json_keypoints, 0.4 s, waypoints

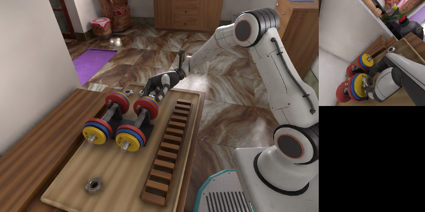R 513 -330 83, 32 93 -16, 90 -35 -25, 24, tips 20 33 177, 21 92 178, 9 64 89, -14 61 79, -31 59 72. Base. Camera 463 332 596, 2 -76 -65, -100 1 -4
{"arm": {"points": [475.2, -441.8, 103.1, 493.4, -322.0, 88.8, 533.1, -337.4, 77.9], "thumb": [19.8, 32.9, 176.6], "index": [21.3, 92.1, 177.7], "middle": [9.4, 64.1, 89.0], "ring": [-14.1, 60.9, 79.2], "little": [-31.2, 59.4, 71.7]}, "base": [0.0, 0.0, 0.000]}

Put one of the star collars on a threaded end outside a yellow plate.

{"arm": {"points": [480.8, -433.9, 103.3, 503.9, -316.2, 88.4, 528.2, -325.8, 77.6], "thumb": [22.0, 53.5, 172.4], "index": [24.3, 71.6, 171.7], "middle": [9.3, 64.2, 89.0], "ring": [-14.8, 60.7, 79.5], "little": [-30.5, 58.7, 72.6]}}
